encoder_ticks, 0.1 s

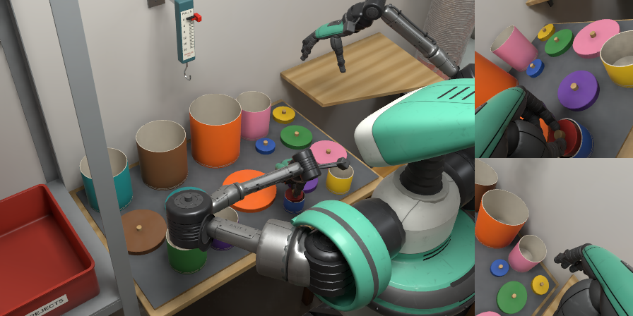R joints 86 58 -51 99 79 -88 17, 523 -253 336, -1 0 -100, 94 33 -1, 96, tips 15 -12 123, 21 106 124, 4 106 125, -13 107 122, -28 104 102. L joints 83 30 -97 124 41 -72 75, 374 -47 76, -1 -1 -100, -88 47 0, 3, tips 15 -33 124, 16 -59 125, 7 -44 67, -10 -40 59, -21 -40 54. Torso joints 314. Base. Camera -294 696 1111, 57 -46 -68, -61 -79 3
3027,2708,1469,3176,2950,1041,2243,96,15,-12,123,21,106,124,4,106,125,-13,107,122,-28,104,102,2996,2393,946,3460,2512,1228,2896,3,15,-33,124,16,-59,125,7,-44,67,-10,-40,59,-21,-40,54,314,0,0,2048

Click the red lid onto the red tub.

3033,2727,1483,3115,2968,1036,2169,96,15,-12,123,21,106,124,4,106,125,-13,107,122,-28,104,102,3024,2366,980,3417,2563,1208,2901,3,15,-33,123,16,-60,125,7,-44,69,-10,-41,61,-21,-40,55,313,0,0,2048
